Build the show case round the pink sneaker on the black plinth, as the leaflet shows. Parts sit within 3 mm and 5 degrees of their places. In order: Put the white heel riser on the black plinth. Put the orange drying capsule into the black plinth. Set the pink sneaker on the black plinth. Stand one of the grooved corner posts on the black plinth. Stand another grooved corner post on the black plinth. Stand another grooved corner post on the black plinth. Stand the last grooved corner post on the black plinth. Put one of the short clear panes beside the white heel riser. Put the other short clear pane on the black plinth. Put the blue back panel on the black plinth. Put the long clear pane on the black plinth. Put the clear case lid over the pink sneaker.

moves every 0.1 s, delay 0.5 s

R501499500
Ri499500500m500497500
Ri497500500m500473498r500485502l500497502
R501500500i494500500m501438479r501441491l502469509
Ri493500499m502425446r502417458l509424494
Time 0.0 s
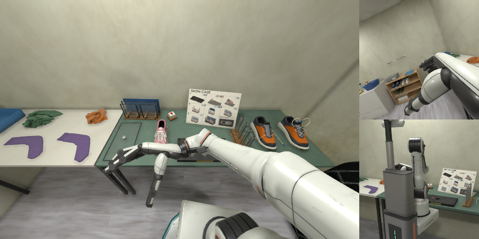C542 R465596288444537425417467546136t521485675i530648677m506649678r482650673l460647646e552530242

Rm503449441r503434425l510416453
Rm502480460r501474440l505452435
Rm501496486r501495474l502489452
Rm500499491r501500497l500501485
Rr501500497l501500497
Rr501500497l501500497 B497503500
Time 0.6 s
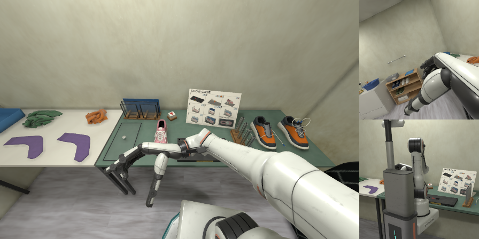C542 R465596289444537425417467546108t521484675i524647677m507581651r483584658l464604654e552530242

Rr500500497l500501496 B491509500
Rr500500497l500500498 B481518500
Rl500500499 B472527500
B465535499
B460540499
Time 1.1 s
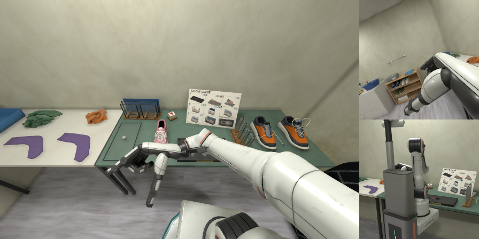C542 R465596289444537425417467546097t521484675i522643678m509562607r486557599l470554589e552530242

B457543500
B456544500
B457543500
B460539500
B465534499
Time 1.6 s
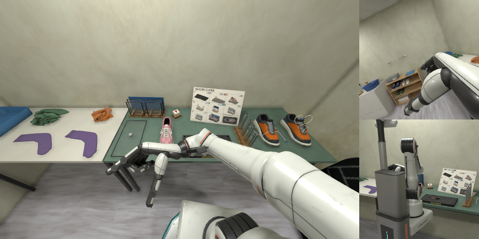C542 R465596289444536425417467546097t521484675i522643678m509562606r486557594l470555585e551530242

B472527499
B480520500
B489511500
hold
hold
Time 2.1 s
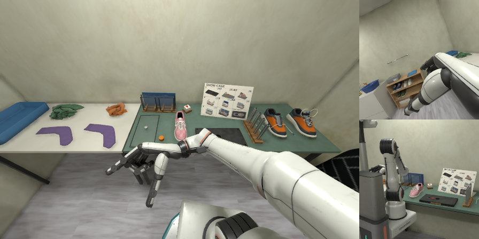C542 R465596289444537425417467546097t521484675i522643678m509562606r486557594l470555585e552529242

hold
hold
hold
hold
hold
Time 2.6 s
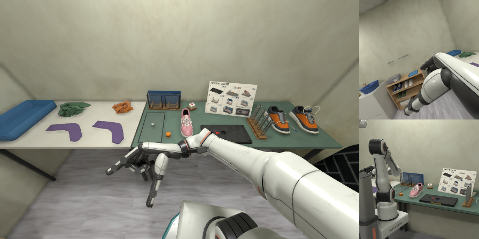C542 R465596289444537425417467546097t521484675i522643678m509562606r486557594l470555585e552529242

R501500501
R501500502499500499500
R501501505499500497500
R501502507499500496500
R500503510498500495500
R500504513497500493500
R501506516496500492500
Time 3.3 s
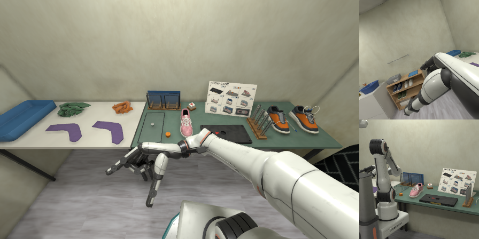C542 R465596289444537425417467546097t521484675i522643678m509562606r486557594l470555585e552529242

R501507519496501491500
R501507522496501489500
R502509525497502488500
R503510529496503487500
R504512532496504486500
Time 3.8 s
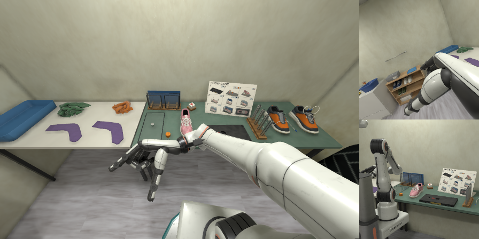C542 R465598293448539424415477546097t521484675i522643678m509562606r486557594l470555585e550529246

R505513536496505485500
R506514539496506484500
R506515543497508483500
R508517547497509482500
R510518550498510482500
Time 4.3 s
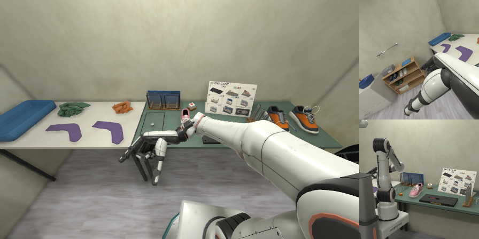C542 R466603306455542421413499549097t521484675i522643678m509562606r486557594l470555585e548528256

R511519554499512483500
R513518557499514483500
R515519561500515483500
R517519564501517483500
R519519566502518484500
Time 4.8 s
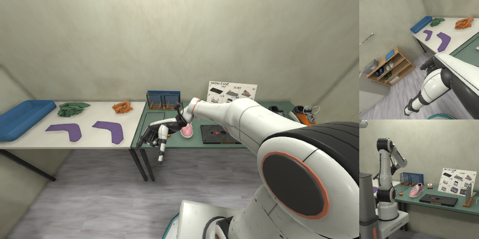C542 R469612329460548422424530558097t521484675i522643678m509562606r486557594l470555585e544529271

R521518568504519485500
R523517570505520485500
R524515570506520486500
R525514571508521488500
R527512571509521490500
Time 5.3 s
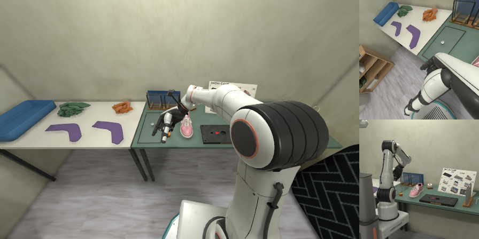C542 R476623362458558430455553572097t521484675i522643678m509562606r486557594l470555585e541534288

R528509570510521491500
R529507570511521492500
R529504568512521493500
R529502565512521495500
R529499562513520496500
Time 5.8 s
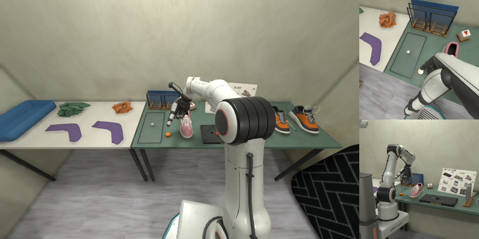C542 R488634402454574451498555584097t521484675i522643678m509562606r486557594l470555585e539543305

R528497557514518497500
R526495553514517498500
R525494550514516499500
R525493547514515500500
R523491542514514501500
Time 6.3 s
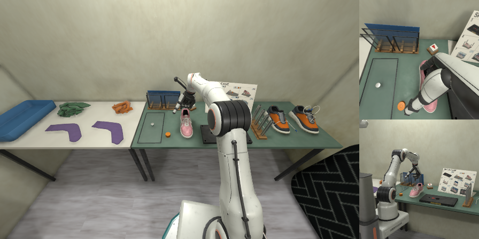C542 R504639441452586483538538584097t521484675i522643678m509562606r486557594l470555585e539556320

R521490537513512501500
R519489533513511501500
R518490529512510501500
R516490525511508502500
R514490521510507502500
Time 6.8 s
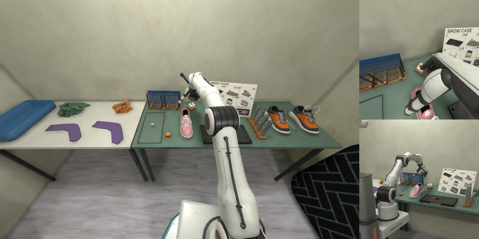C542 R518637472454587517563519575097t521484675i522643678m509562606r486557594l470555585e540569330

R512491518509506502500
R510492515508505502500
R509493511506504502500
R507493509505504501500
R505495506504503501500
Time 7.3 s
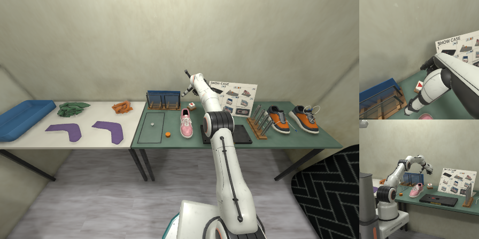C542 R529632492457580542576506565097t521484675i522643678m509562606r486557594l470555585e541579336

R503497503503502501500
R503496501
hold
R501499499
hold
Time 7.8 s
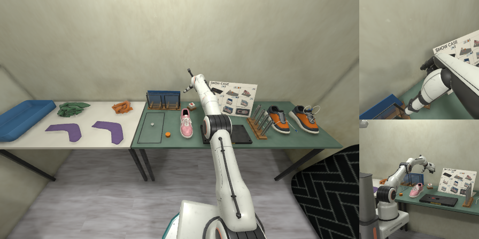C542 R534628500459573555581501559097t521484675i522643678m509562606r486557594l470555585e542585339

hold
hold
hold
R501498497
hold
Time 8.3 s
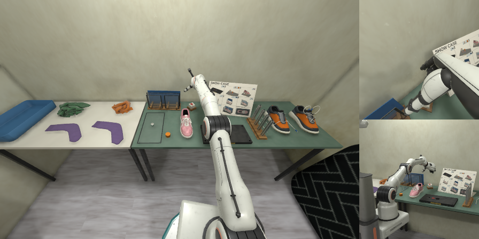C542 R535627502459571558582501557097t521484675i522643678m509562606r486557594l470555585e542587339

R502497497
hold
R501498498
Ri500501500
R500505498t500506501i500496500
R500514498t500511501i500490500
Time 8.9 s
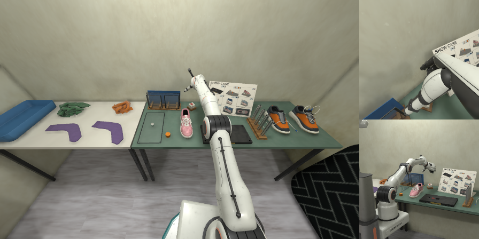C542 R535627502459571558582500557097t521484675i522643678m509562606r486557594l470555585e542586339

R501526499t500514501i500488500
R501536499t500513500i500489500
R501542498t500513500i500488500
R501544498t500512500i500489500
R501541498t500512500i500489500
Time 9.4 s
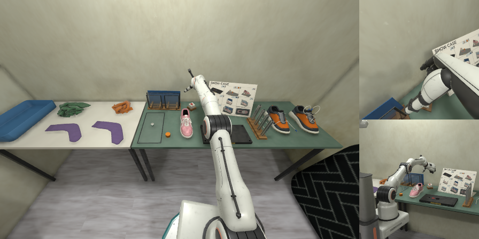C542 R535629501459571557582501557091t522489676i522639678m509562606r486557594l470555585e542585339

R500537499t500511500i500496500
R500529498t500509500i500495500
R500519498t500503500i500496500
R501508498t500499500i500499500
Rt500509499i500490499m500500497r500500497l501501498
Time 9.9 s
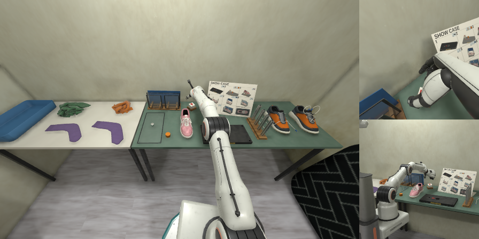C542 R535650501459571557582500557059t522510677i522619678m509562606r486557594l470555585e542589340

R501499499t500502500i500499500m500500499r500500499l501500500
Rt500507500i500493500m500500499r500500499l500500499
Rt500497500i500504500m500500501r500500501l500500501
Rm500500501
hold
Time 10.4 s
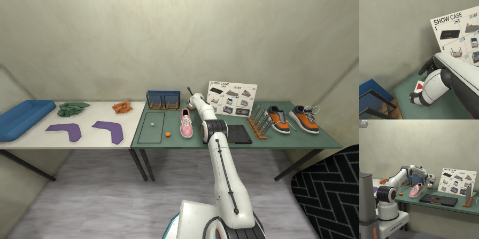C542 R535662501459571558582500557047t522519677i522613678m509562606r486557594l470555585e542594342

hold
hold
R503504497
R504509496501500500500
R505516495
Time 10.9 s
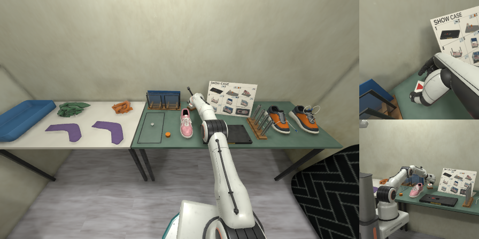C542 R535662502460571558582500557043t522522676i522611678m509562605r486557594l470555584e542595342

R504520494
R503521496
R501519498
R501513499
R501507498
R501503498
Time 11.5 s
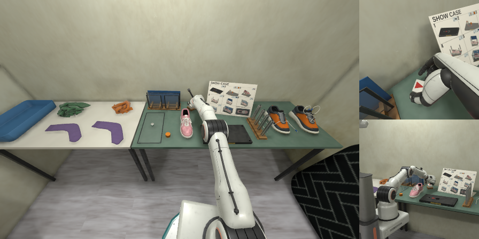C542 R536666501460571558582500557044t522521676i522612678m509562605r486557594l470555584e542595342

hold
hold
Rt500504500i500498500
Rt500506500i500495500
hold
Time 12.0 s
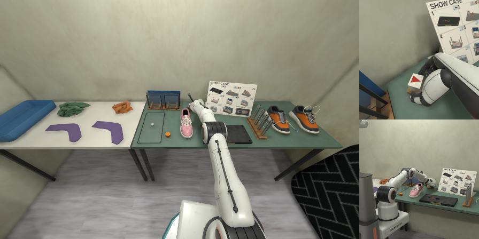C542 R537675500460570558582500557044t522521676i522612678m509562605r486557594l470555584e542599343

Rt500504500i500496500
Rt500504500i500496500
Ri500496500
Rt499504500i499496500
Ri499496500
Rt500503500i500496500
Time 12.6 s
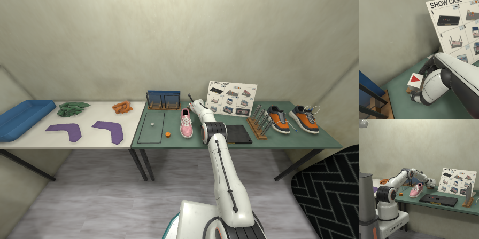C542 R537676500460570558582500557037t522526676i522608678m509562605r486557594l470555584e542599343

Rt500501500i500498500
Rt501506499i501493499m500500498r500501498l500500498
Rt501512498i501487498m500500495r500500496l501500496
Rt501514497i501486497r500500496l501501496
Rt501515497i501485497m500500495r500500496l501501496
Rm500500496r500500496l501501496
Rm500500496r500500496
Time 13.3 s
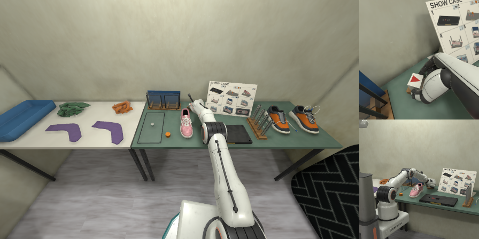C542 R537676500460570558582499557029t521531676i521602678m509561605r486557594l470555584e542599343

Rm500500496r500501496l500501497
R500498499m500500496r499501496l500501497
R500494499m500500496r499501496l500501497
R500489498m500501496r499501497l500501497
R501485498
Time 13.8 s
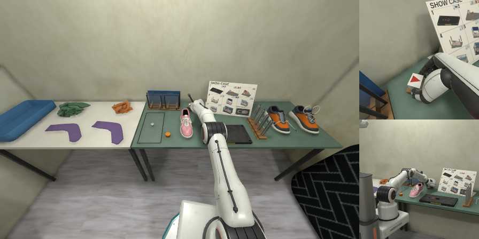C542 R537676500460570558582499557027t521533676i521600678m509562597r486557587l470557578e542599343

R501485498m500502498r500502498l500501499
R501488498
R501490499
Rr499502499
hold
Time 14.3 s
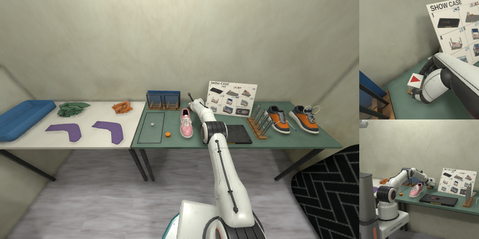C542 R537673500460570559582499557027t521533676i521600678m509562590r486558581l469559573e542598343

hold
R501491498
R501482497501498501500
R503469494501495500500
R506461490500493500500
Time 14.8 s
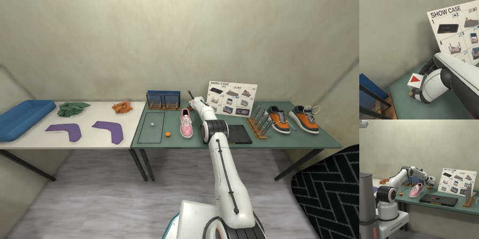C542 R537669500460571558582500557028t521533676i521600678m509564589r485561579l469559572e542595342

R509462485500492500500
R511470481500492500500
R510478480500493500500
R509483480500494500500
R508489481499494500500
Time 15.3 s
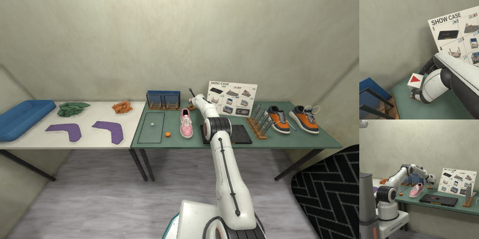C542 R537660499457570557579499561028t521533676i521600678m509564589r485561579l469559572e544590340

R509493483499495500500
R509494484500495500500
R508495483500495500500
R509496483499495500500
R509498481499495500500
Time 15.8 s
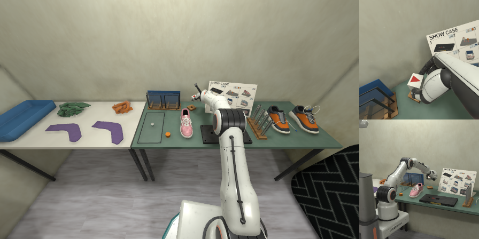C542 R541647489450570551571499571028t521533676i521600678m509564589r485561579l469559572e549573333

R510499479499494500500
R512500475499492500500
R513501471500490500500
R515502467500489500500
R517505461500487500500
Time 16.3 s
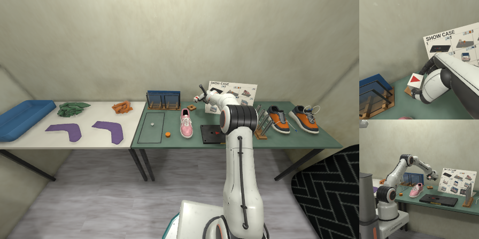C542 R545645480446570546564499577028t521533676i521600678m509564589r485561579l469559572e553565328

R520509454500485500500
R521511451499483501500
R521512451499483501500
R520514452499483501500
R520515452499484501500
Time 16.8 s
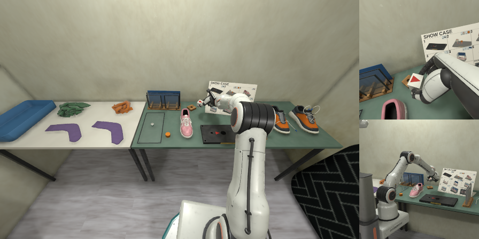C542 R551645465439570537551498586028t521533676i521600678m509564589r485561579l469559572e558558321

R520517452499484501500
R519518453499485501500t500515497
R517521457499487501500
R515523462499488500500
R510524473498491500500
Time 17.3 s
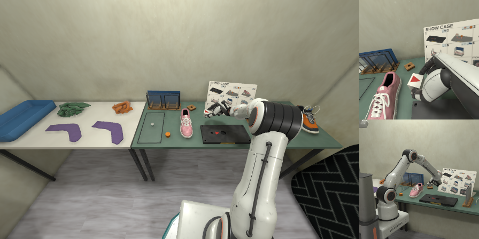C542 R562652439432571519525498597028t521533676i521600678m509564589r485561579l469559572e568553314

R506523483498494501500
R502517492
R500511497
R500505498
hold
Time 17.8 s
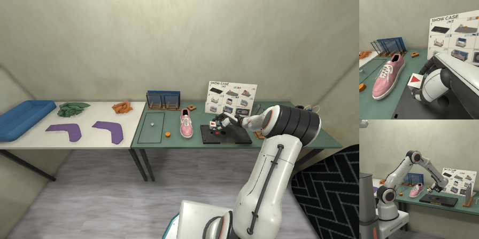C542 R571663416430571504503497600028t520533676i521600678m509564589r485561579l469559572e578555312

R500499499
hold
hold
hold
R499499500
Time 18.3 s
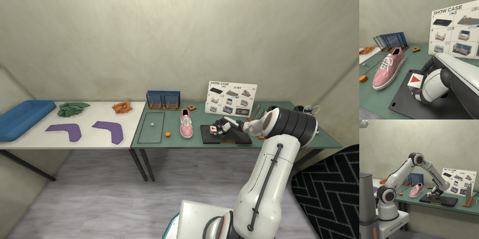C542 R572670413429570501499498600028t520533676i521601678m509564589r485561579l469559572e582559314

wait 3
R498500499
R496501499
R496501498
R497502498
R499502499
R499503499
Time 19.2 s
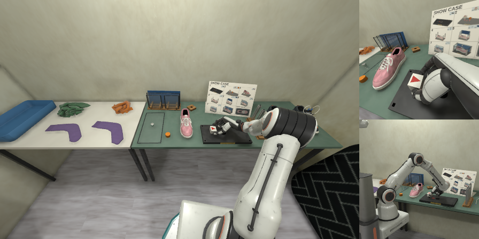C542 R572670414429570500499499600028t520533676i521601678m509564589r485561579l469559572e582559314

R500503499
R500503499
R500502499
hold
hold
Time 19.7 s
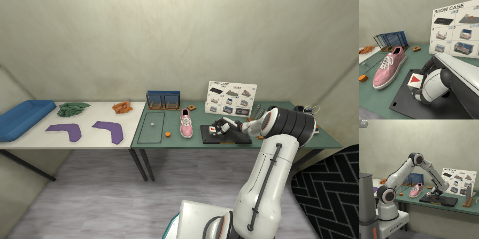C542 R570671413429570500499499600028t520533676i521601678m509564589r485561579l469559572e581560315

hold
R500501499
R500503500
R500504500
R500503499
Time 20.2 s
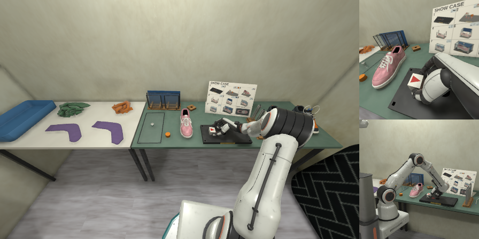C542 R570673413429570501499499600028t520533676i521601678m509564589r485561579l469559572e582560315

Rt502515497
hold
hold
Rt500507499i501493499
Rt499500500i500499500
Rt500499500i500501500
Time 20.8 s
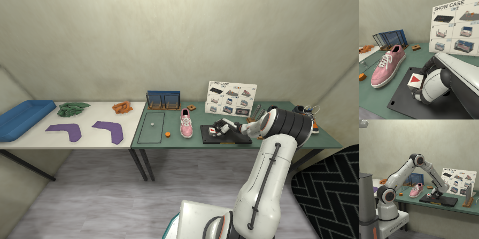C542 R570674413429570500499499600028t521533676i521601678m509564589r485561579l469559572e582562316

Rt500498500i500501500
Rt500498500i500502500
Rt500497500i500502500
Rt499490500i500508500m500499506r500498505l501498504
Rt499488500i500508500m500499508l500498504
Rt499488500m500500508r500497509l501497508
Rt500492500m500500508r500499506l500499505
Ri501501500m500499507r500501505l501500504
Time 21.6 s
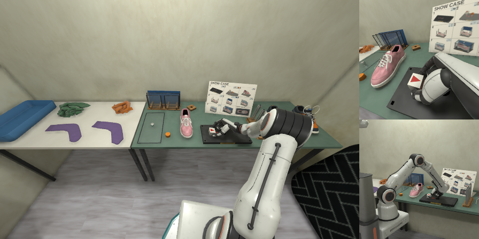C542 R570675413429570500499499600032t521531676i521604678m509564589r485561579l469559572e582562316

Rm500499506r500500503l501500502
Rt499500501r500500503l501500502
Rt499501501l500500502
Rt499502501r500499502l500500502
Rt499503500
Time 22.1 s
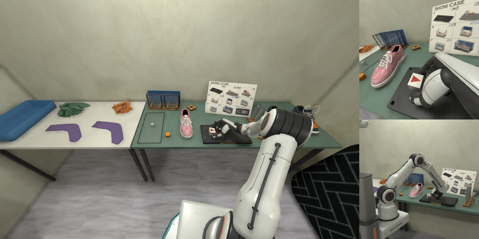C542 R570675413429570500499499600049t522517676i521612678m509563601r485558589l469556581e582561316

Rl501499501
R499497500t499505499i499495500
R500492500i500495500
R500484499t500505500i500495500
R499476499t500504500i500497500
R494471500500497499500t500504500
R487468500500494498500t500501500i500497500
R475470500500492498500t501506499i501493499m500500498r500500498l500500498
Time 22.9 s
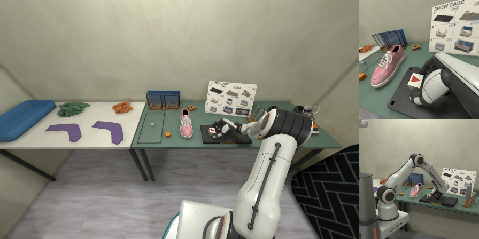C542 R570674413429570500499499600046t521519677i521611678m509562605r486557594l470555585e582561316

R462474500500489498500t500502500i500498500m499500500r501500500l501500500
R451479500500487497500i500502500m500500501r500500501l500500501
R448485500501486497500r500500501
R446490500501485497500
R446493500501484497500
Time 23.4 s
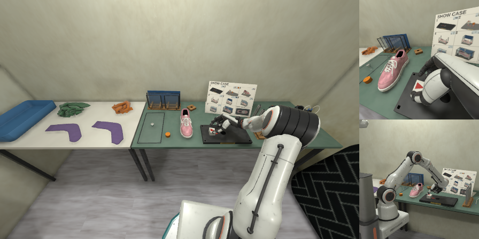C542 R568662413430571498495499600037t521525677i521606678m509562605r486557594l470555585e578555312

R446495500501484497500l501500500
R446497500501484497500
R445499499502484497500
R446500499502485497500
R446502499502485497500
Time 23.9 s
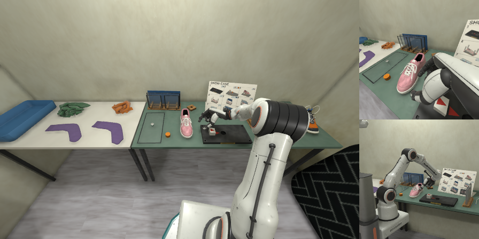C542 R543652413437576482472499596035t521527677i522605678m509562606r486557594l469555585e567551312

R446504499503485498500
R446509498503486498500
R448513498503487498500
R456518499502489499500
R467524499502492500500
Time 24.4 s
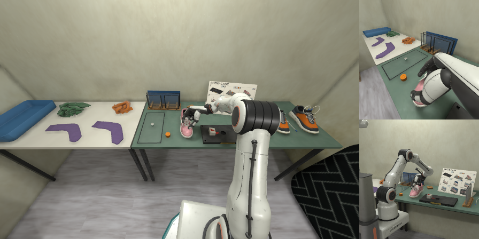C542 R514652412451580467444500583035t521527677i522605678m509562606r486557594l470555585e555554318

R481526499502495500500
R492524499502497500500
R498520499
R501514499
R502506499
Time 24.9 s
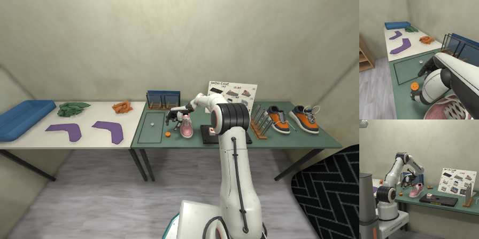C542 R487658411465584458424501565035t521527677i522605678m509562606r486557594l470555585e543562326

R502502499
R501500499500500500500
hold
hold
hold
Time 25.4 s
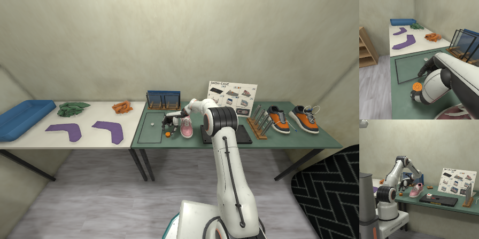C542 R481671411468585458420500560035t521527677i522605678m509562606r486557594l470555585e540569331

R501498499
R502498499
hold
hold
hold
R501504500
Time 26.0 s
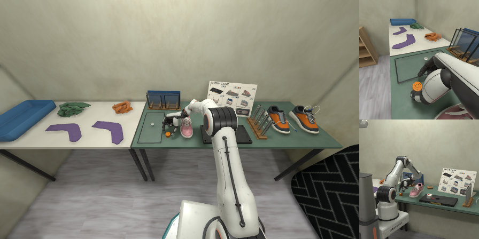C542 R481671411468585458420500561035t521527677i522605678m509562606r486557594l470555585e540570331

R501509500
R501513500
R501513499
R501511499
R501507499
R501503499
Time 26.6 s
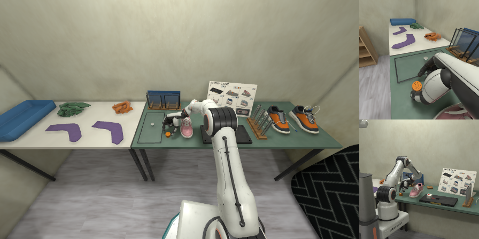C542 R482673411468585458420500561035t521527677i522605678m509562606r486557594l470555585e540570331

hold
hold
Rt500503500i499498500
Rt500505500i499495500
Rt500505500i500495500
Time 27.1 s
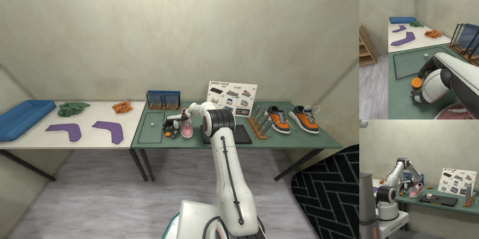C542 R482679411468585458420500560035t521527677i522605678m509562606r486557594l470555585e540574333

Rt500504500i500495500
Rt500504500i500495500
Rt500504500i500495500
Rt500504500i500495500
Rt500504500i500495500
Rt500504500i500494500
